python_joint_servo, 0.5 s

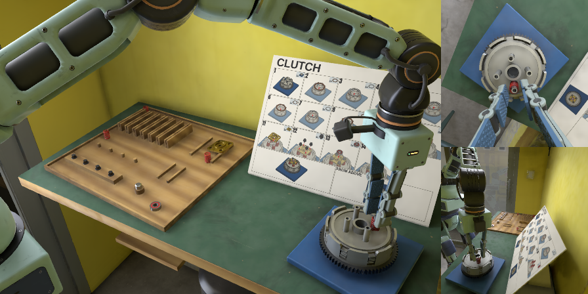R joints 22 59 -27 59 25 67 -13, 563 -368 120, -1 0 -100, 56 83 0, 24. Torso joints 400. Base. Camera 8 -545 610, 59 60 -54, 69 -72 -6
arm.servo_j([0.382, 1.036, -0.465, 1.036, 0.433, 1.163, -0.223])
arm.gripper.move(0.024)
torso.move(0.400)
base.move(0.000, 0.000, 0.000)

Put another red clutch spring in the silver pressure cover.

arm.servo_j([0.269, 0.908, -0.447, 1.222, 0.394, 1.099, -0.262])
arm.gripper.move(0.031)
